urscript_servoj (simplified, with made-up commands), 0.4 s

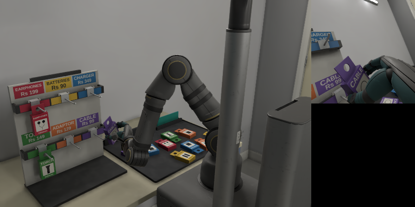R joints -28 29 19 135 63 -92 47, 458 158 204, 95 23 -23, 30 -89 34, 51, tips 13 6 105, 17 69 105, 4 70 105. Torso joints 579. Base. Camera -415 714 682, 70 -63 -34, -67 -75 0
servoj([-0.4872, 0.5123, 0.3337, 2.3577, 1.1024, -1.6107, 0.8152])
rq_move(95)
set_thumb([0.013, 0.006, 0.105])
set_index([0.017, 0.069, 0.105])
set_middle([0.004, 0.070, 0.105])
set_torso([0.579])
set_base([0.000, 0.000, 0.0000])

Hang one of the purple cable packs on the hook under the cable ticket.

servoj([-0.5378, 0.7992, 0.3888, 2.0996, 1.3655, -1.6651, 1.0631])
rq_move(140)
set_thumb([0.013, 0.021, 0.104])
set_index([0.017, 0.060, 0.104])
set_middle([0.004, 0.065, 0.104])
set_base([0.000, 0.000, 0.0001])
